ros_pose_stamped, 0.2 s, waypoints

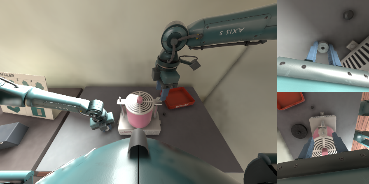R 379 -95 277, 0 -1 -100, -99 -13 0, 52. L 335 186 14, 0 1 -100, 34 -94 -1, 28. Base. Head 0 46. Camera 109 0 557, 70 0 -72, 0 -100 0
right_pose: {position: {x: 0.3788, y: -0.0947, z: 0.2772}, orientation: {x: 0.753, y: -0.658, z: 0.001, w: 0.004}}
right_gripper: {position: 0.0515}
left_pose: {position: {x: 0.3347, y: 0.1861, z: 0.0143}, orientation: {x: -0.985, y: -0.175, z: -0.002, w: 0.004}}
left_gripper: {position: 0.0279}
base: {forward: 0.0000, left: 0.0000, turn_left: 0.000}
head: {pan: 0.000, tilt: 0.801}

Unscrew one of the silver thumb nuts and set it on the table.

right_pose: {position: {x: 0.3799, y: -0.0947, z: 0.2692}, orientation: {x: 0.705, y: -0.709, z: 0.001, w: 0.004}}
left_pose: {position: {x: 0.3347, y: 0.1861, z: 0.0143}, orientation: {x: -0.984, y: -0.176, z: -0.001, w: 0.005}}
left_gripper: {position: 0.0509}
base: {forward: -0.0002, left: -0.0001, turn_left: 0.000}
